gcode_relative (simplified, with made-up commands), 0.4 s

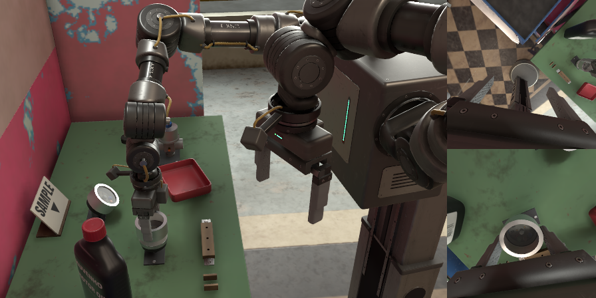R 521 -84 85, 0 0 -100, -34 -94 0, 75. L 331 280 418, 0 0 -100, 34 -94 0, 110. Base. Camera 556 813 862, -20 -82 -54, -97 24 -1

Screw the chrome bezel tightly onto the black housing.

T1 G91 G1 X0.0 Y0.3 Z-18.2 A0.0 B0.0 C0.0 S71.6
